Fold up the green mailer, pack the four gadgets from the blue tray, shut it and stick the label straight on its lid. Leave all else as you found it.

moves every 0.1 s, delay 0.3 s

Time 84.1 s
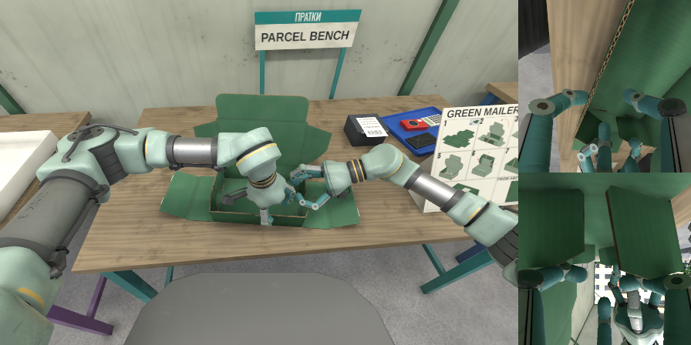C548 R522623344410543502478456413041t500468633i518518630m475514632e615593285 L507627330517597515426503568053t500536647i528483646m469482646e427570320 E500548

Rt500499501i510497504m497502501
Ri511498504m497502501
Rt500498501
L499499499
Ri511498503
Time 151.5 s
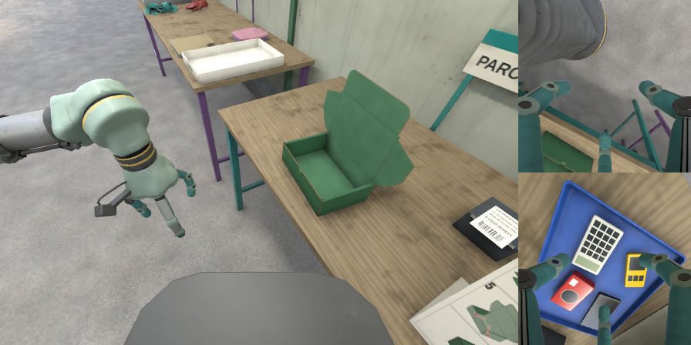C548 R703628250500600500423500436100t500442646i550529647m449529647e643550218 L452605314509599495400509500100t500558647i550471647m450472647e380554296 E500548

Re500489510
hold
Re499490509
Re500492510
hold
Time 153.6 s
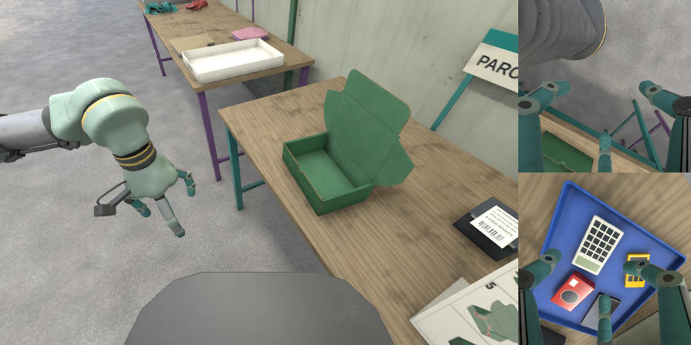C548 R703628250500600500423500436078t500430647i531518647m469518647e643541225 L452605314509599495400509500100t500558647i550471647m450472647e380554296 E500548

hold
hold
hold
R498498499
hold
hold
R498498499
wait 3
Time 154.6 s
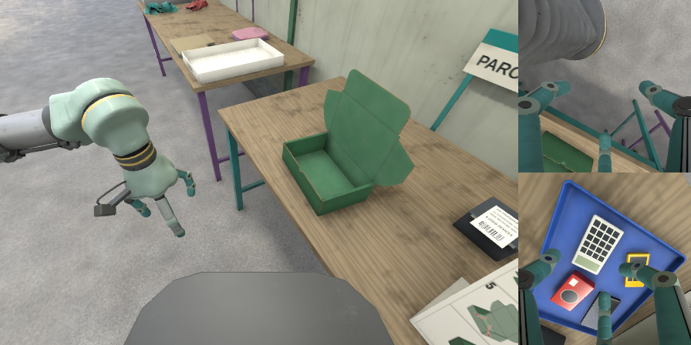C548 R703627250500600500423500436071t500430647i527515647m474515647e643541224 L452605314509599495400509500100t500558647i550471647m450472647e380554296 E500548

R502508495
R505518492
R507526490
R507528491500499500500
R505526493
R502523496
R500518497
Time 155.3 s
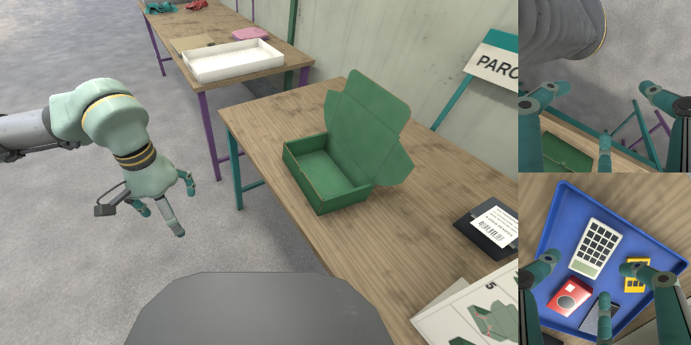C548 R704630249500600500423500436071t500430647i527515647m474515647e644545226 L452605314509599495400509500100t500558647i550471647m450472647e380554296 E500548

R499515498
hold
hold
hold
R499499499
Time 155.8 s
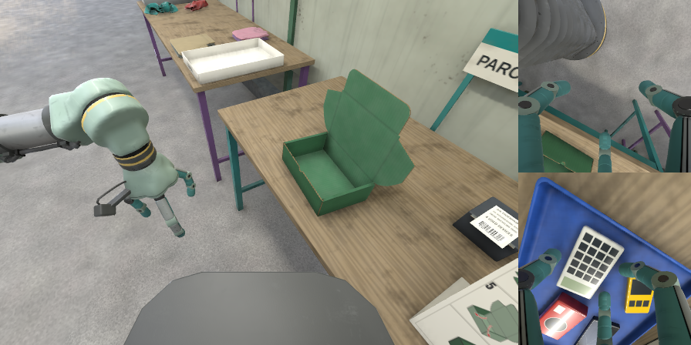C548 R706641247500600500424500435071t500430647i527515647m474515647e644552230 L452605314509599495400509500100t500558647i550471647m450472647e379554296 E500548

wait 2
Rt500512501
Rt500525502
Rt500525501
Rt500525498
Rt500525497m501498499
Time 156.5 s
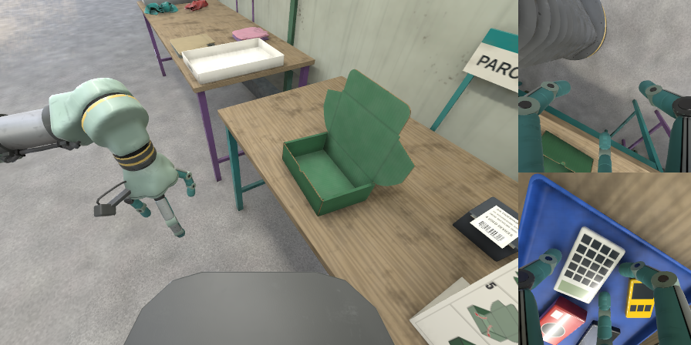C548 R706642247500600500424500435069t500432647i527515647m474515647e644553231 L452605314509599495400509500100t500558647i550471647m450472647e380554296 E500548

Rt500525496i499494499m501494499
Rt500525495i498488498m501488498
Rt500525494i496485497m503485497
Ri493483496m506484496
Ri492482495m508483495
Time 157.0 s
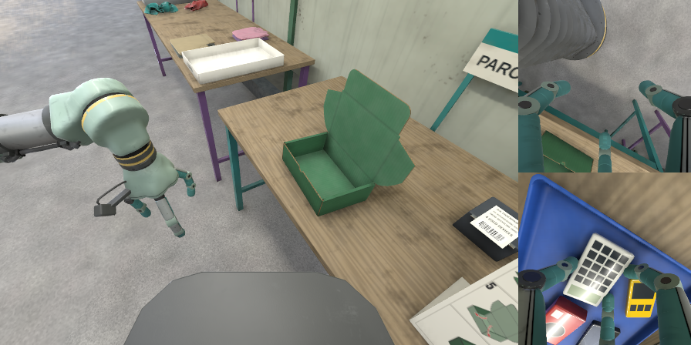C548 R706642247500600500424500435061t500453648i527522647m474522647e644553231 L452605314509599495400509500100t500558647i550471647m450472647e380554296 E500548

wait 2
R499495499
R499490499
R499483499
R499477499
R499469499
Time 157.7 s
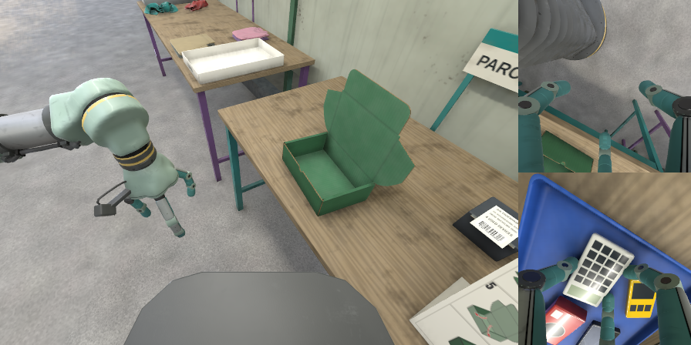C548 R706642247500600500424500435059t500453648i526521647m475521646e644553231 L452605314509599495400509500100t500558647i550471647m450472647e380554296 E500548

R497462501
R489453512500502500500
R479448527500503500500
R466451544500504499500
R456457556501505499500
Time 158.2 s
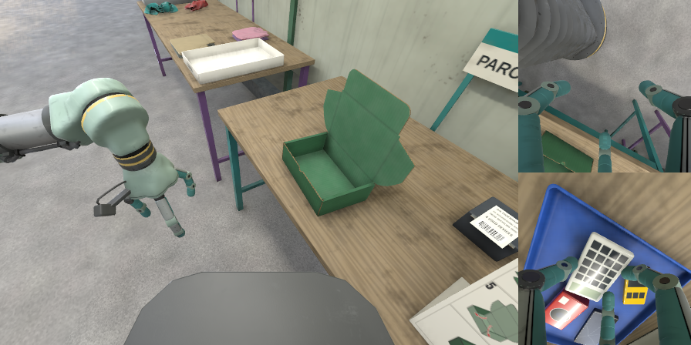C548 R706634247500600500424500435056t500452648i524520646m478520646e644547228 L452605314509599495400509500100t500558647i550471647m450472647e379554296 E500548

R449467563501506499500e495474497
R445474565501506499500
R442480565501506499500
R439485563501506500500
R436488561501507500500
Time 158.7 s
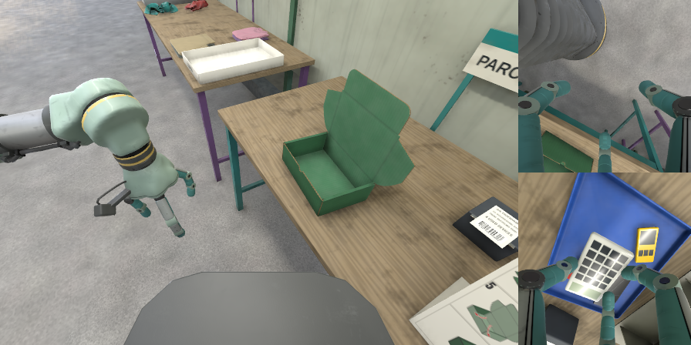C548 R694618262500600500421500439056t500452648i524520646m478520646e642532223 L452605314509599495400509500100t500558647i550471647m450472647e380554296 E500548

R433491559501507500500
R430493555501507499500
R427494551501506499500e505523521
R423495545501506499500e506532522
R421496539501506500500
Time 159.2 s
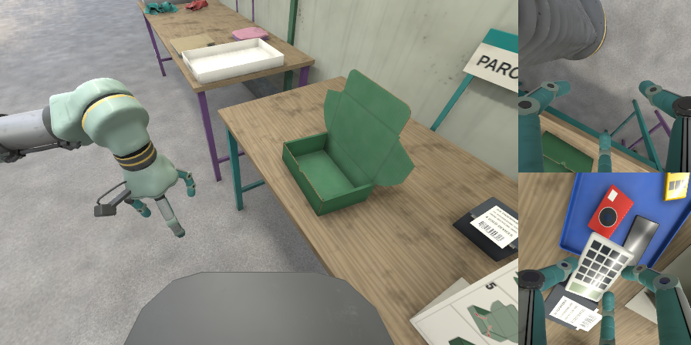C548 R672612287501600500416501446056t500452648i524520646m478520646e641530227 L452605313509599495400509500100t500558647i550471647m450472647e380554296 E500548

R422496531501506499500
R424497523501505499500
R430497516501504499500
R435497511502504500500
R436497508502504500500
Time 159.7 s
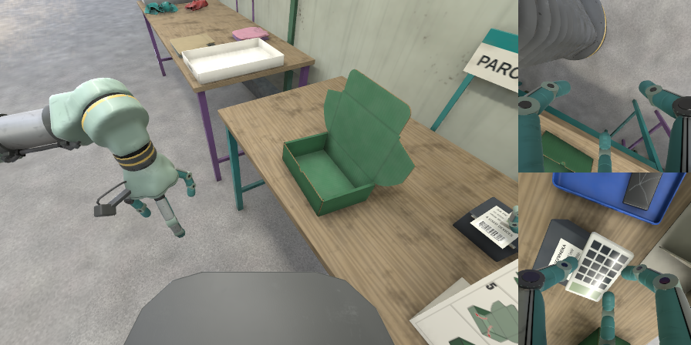C548 R646611303503600500412502452056t500452648i524520646m478520646e644541235 L452605313509599495400509500100t500558647i550471647m450472647e380554296 E500548

R432498506501503500500
R425498506501503500500e486531546
R420498507501503500500e483520554
R419498509501503499500e480511560
R420500513500503500500e475509566
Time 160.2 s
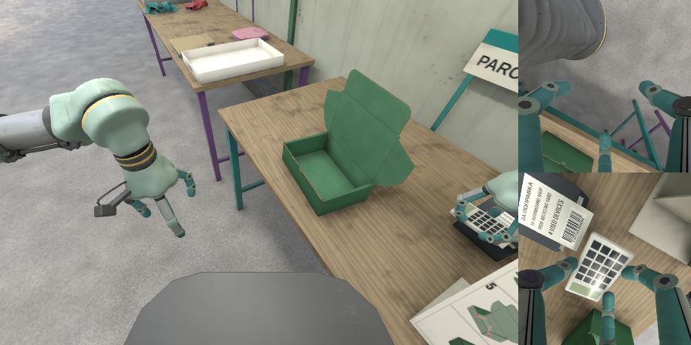C548 R618611310504600502410504457056t500452648i524520646m478520646e642565245 L452605313509599495400509500100t500558647i550471647m450472647e380554296 E500548

R426502520e470504569
R432503526500503501500e467498568
R440503531501504500500e468493562
R447503534e467492556
R452502538503504500500e464492552
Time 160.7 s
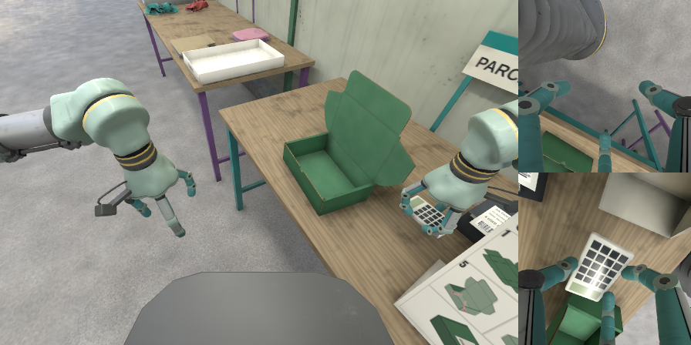C548 R590610315505600501409505460056t500452648i524520646m478520646e637570268 L453605314510599495400510500100t500558647i550471647m450472647e382554298 E500548

R457501542503504500500e464491547
R460501547502504501500e463490544
R462504552e459495543
R464508560500503501500
R466513566500502501500
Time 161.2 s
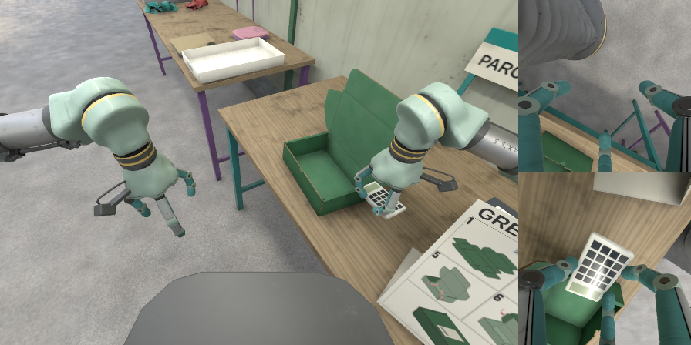C548 R568612328504600501407504463056t500452648i524520646m478520646e622567288 L452604313509599495400509500100t500558647i550471647m450472647e380553296 E500548

R470519568500502502500
R475524567500501502500
R481533562500500502500
R486538554500499502500e452512523
R492532537e465508516
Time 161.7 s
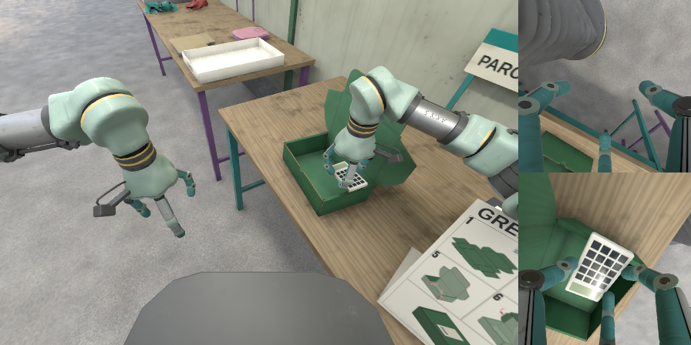C548 R555615350503600501406503467056t500452648i524520646m478520646e606566304 L452604313509599495400509500100t500558647i550471647m450472647e380553296 E500548

Re479505509
hold
hold
R501500499
hold
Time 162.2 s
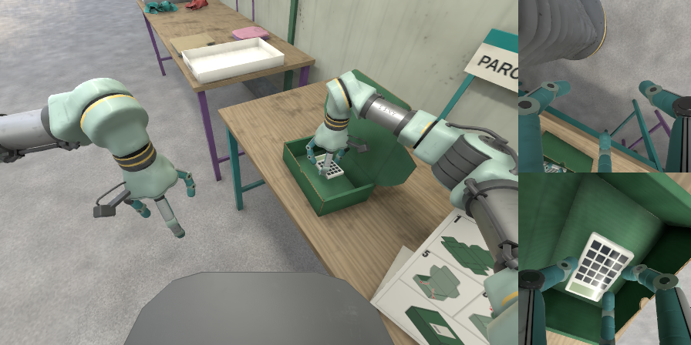C548 R549628370501600500406500466056t500452648i524520646m478520646e590570312 L453605313509599495400509500100t500558647i550471647m450472647e380553296 E500548

hold
Re499494502
Re500486503
Re500478505
Re500472505
Re499470505
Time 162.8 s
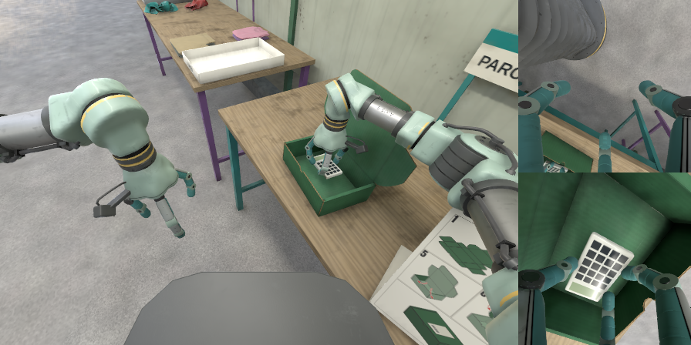C548 R549628370500600500406500466056t500452648i524520646m478520646e590570312 L453605313509599495400509500100t500558647i550471647m450472647e380553296 E500548

Re497470505
R500498499e494472505
Re492472505 Le501503501
Re490473505 Le501504501
Re490476505 Le501504501
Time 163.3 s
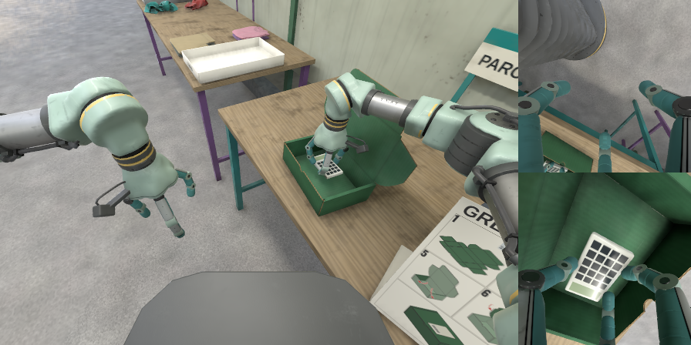C548 R549628370500600500406501466056t500452648i524520646m478520646e591560314 L452604313509599495400509500100t500558647i550471647m450472647e380553296 E500548

hold
hold
hold
hold
hold
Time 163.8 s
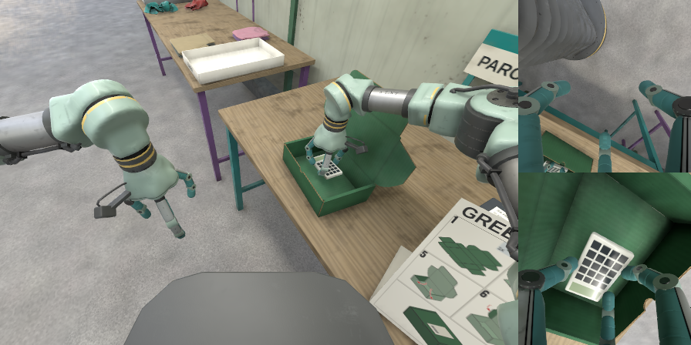C548 R549629370500600500406500466056t500452648i524520646m478520646e589550315 L453605313509599495400509500100t500558647i550471647m450472647e380555296 E500548

R500509499
R500520500
R500528500
R501530501
R501525500
R501521499
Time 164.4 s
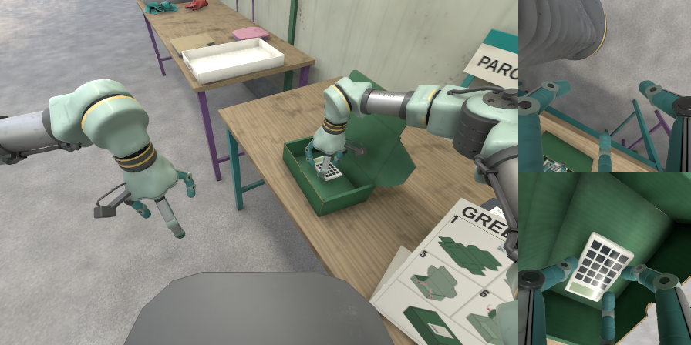C548 R549632371500600500406500466056t500452648i524520646m478520646e588551315 L453605313509599495400509500100t500558647i550471647m450472647e380555296 E500548

R500515499
R500511498
R500507499
hold
hold
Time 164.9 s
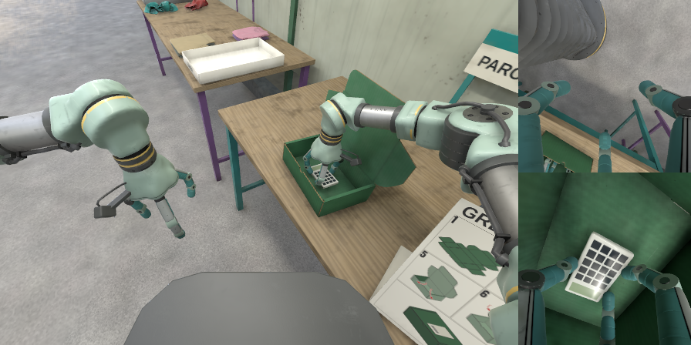C548 R549641371500600500406500466055t500453648i524519646m478520646e587558315 L452605313509599495400509500100t500558647i550471647m450472647e380555296 E500548

hold
Rt500501500i504502500m496502500
Rt500479498i507504500m493504500
Rt500478498i509505500m490505500
Rt500479497i509505501m490505501
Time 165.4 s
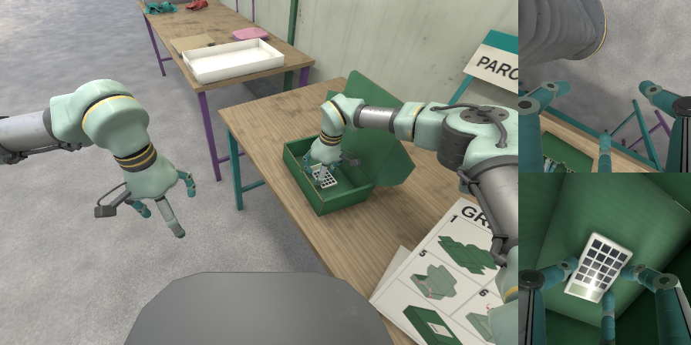C548 R549641372500600500406500466055t500453648i524519646m478520645e586558316 L453605313509599495400509500100t500558647i550471647m450472647e381555296 E500548

R500498498500500500500t500489499i501499501m498498501
Rt500495501i497495502m502495501
Rt500498501i495491501m504495500
Rt500499501i494490500m503498500
Ri492491499m502499500
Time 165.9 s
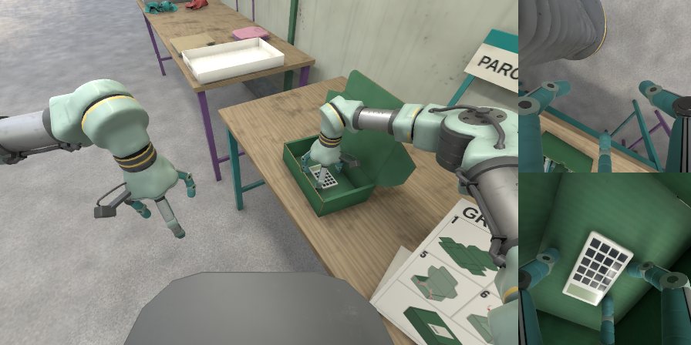C548 R549643371500600500406500466085t500427646i532523646m469523646e586559316 L453605313509599495400509500100t500558647i550471647m450472647e380555296 E500548

Ri497499499
Ri500506498
Ri503507499
Ri504504500m500499500
hold
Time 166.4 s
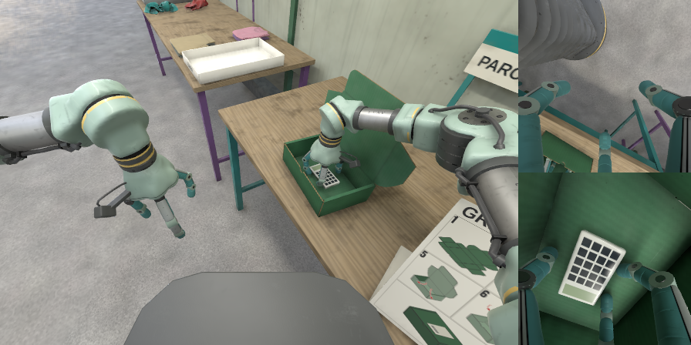C548 R549643371500600500406500466075t500425647i524513646m472520646e586559316 L452605313509599495400509500100t500558647i550471647m450472647e380555296 E500548

Rt500501500i503499501m499498500
hold
R501499498
R502499498
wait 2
Ri500499501
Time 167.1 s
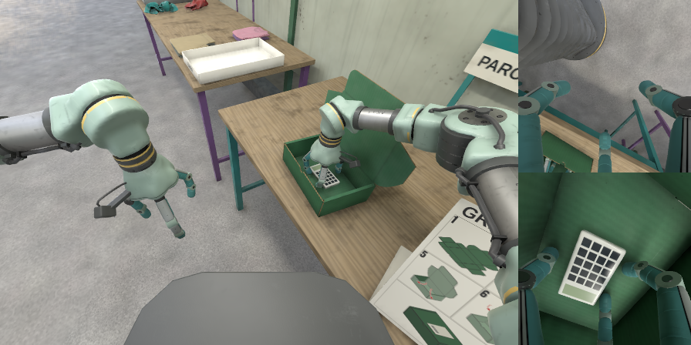C548 R549643371500600500406500466078t500426647i529518646m471518646e586559316 L452605313509599495400509500100t500558647i550471647m450472647e380555296 E500548

Ri500498501
Ri501498501
Ri501498500m499499500
R501497499i502498500 L501496499
R501491499i502498499e496492502 L501490499e501493501
R501481499i501500499e496482501 L501481499e502484501
R500470499e496473501 L500471499e501475500
R499463499i499502500e497468501 L500464498e501468501
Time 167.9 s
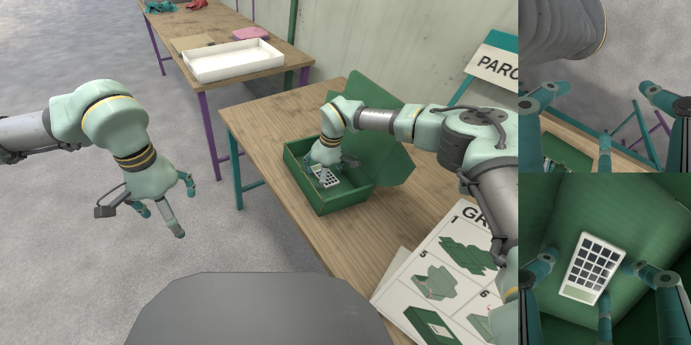C548 R549643371500600500406500466078t500426647i529516647m471517646e586559316 L453605313509599495400509500100t500558647i550471647m450472647e380555296 E500548

R500464498e497470501 L500465498e501468501
R500466498e497471501 L500467498e501469501
R501472499e496474501 L501472499e501472501
R501479499e495480501 L501479499e501478501
hold
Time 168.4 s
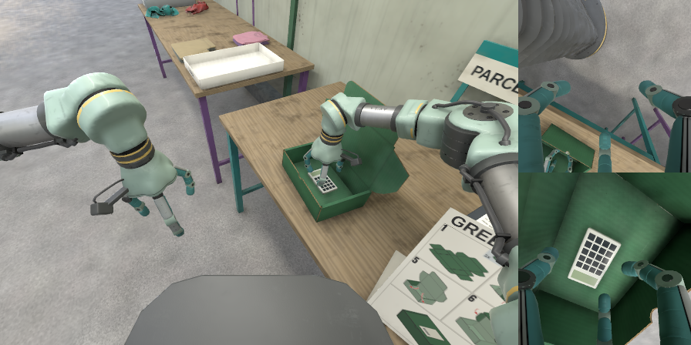C548 R549641371500600500406500466078t500426647i530517646m471517646e587557316 L452603313509599495400509500100t500558647i550471647m450472647e380553296 E500548

hold
hold
L500499499
hold
hold
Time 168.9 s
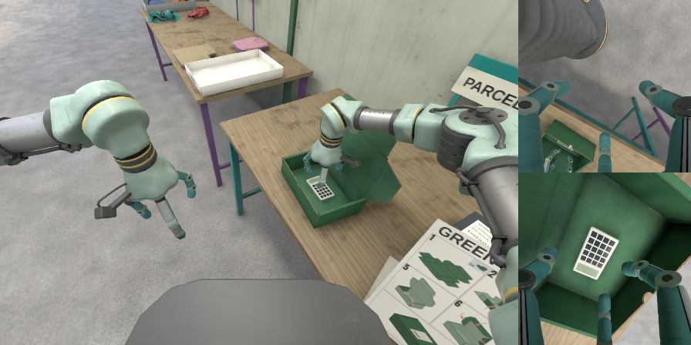C548 R550643371500600500406500466078t500426647i530517646m471517646e586559316 L453605313509599495400509500100t500558647i550471647m450472647e380555296 E500548

hold
R500486498
R500474497
R500463489500498500500
R502458478499495500500
R505456466497491500500
R508454458496487500500
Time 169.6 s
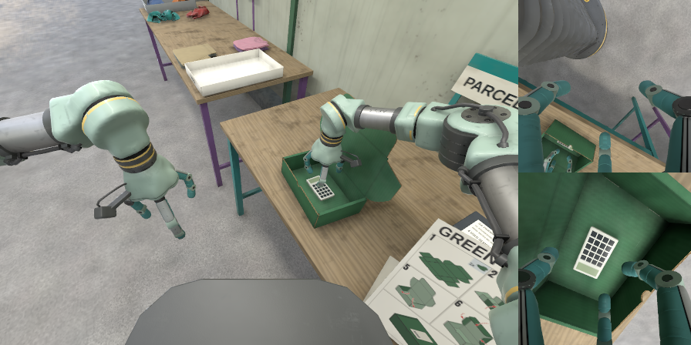C548 R549641371500600500406500466078t500426647i530517646m471517646e587557315 L452605313509599495400509500100t500558647i550471647m450472647e380555295 E500548

R513452452494483502500
R518451448492479503500
R523451446490477505500
R527452445489475506500
R531454446488474508500
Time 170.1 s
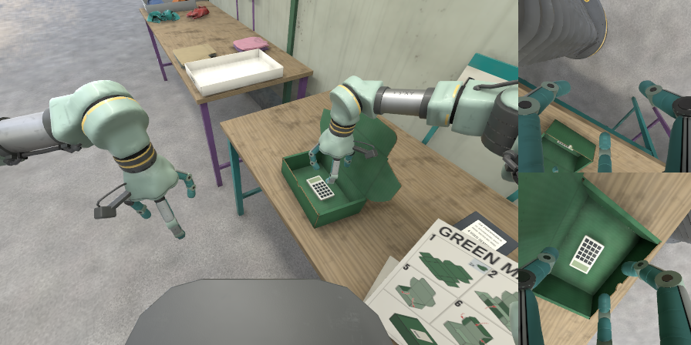C548 R551626361500600498409499458078t500426647i530517646m471517646e597545311 L453605313509599495400509500100t500558647i550471647m450472647e380555295 E500548

R534456448488473510500
R537459452488474512500
R540461455488474513500
R545464458488474515500
R552466462487475517500
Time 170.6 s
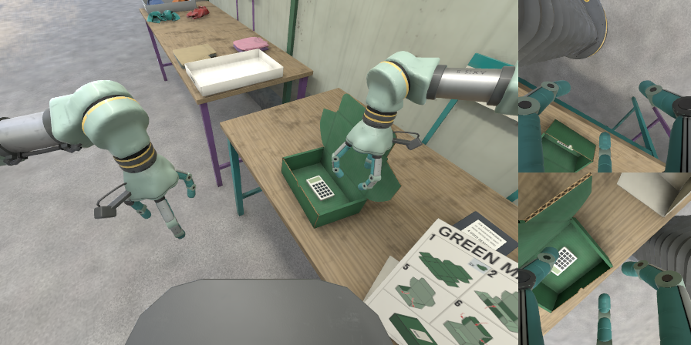C548 R561607339495598483430485431078t500426647i530517646m471516646e612534299 L452605313509599495400509500100t500558647i550471647m450472647e380555296 E500548

R561471471487477520500
R565476481487480520500
R551484489491486516500
R531490495
hold
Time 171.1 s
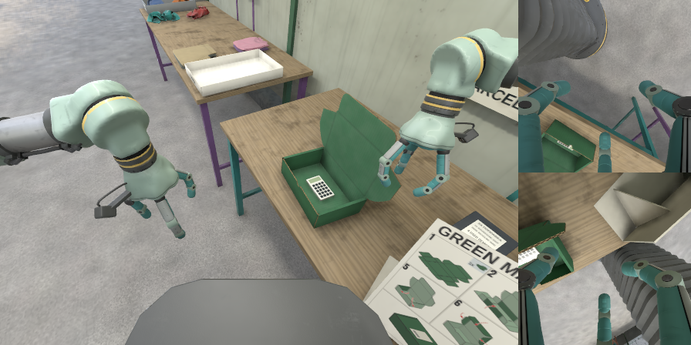C548 R579593324485592465461462416078t500426647i530517646m471516646e624530284 L452605313509599495400509500100t500558647i550471647m450472647e380555296 E500548

hold
hold
hold
R499499499500500500500 B500500499
B502501492
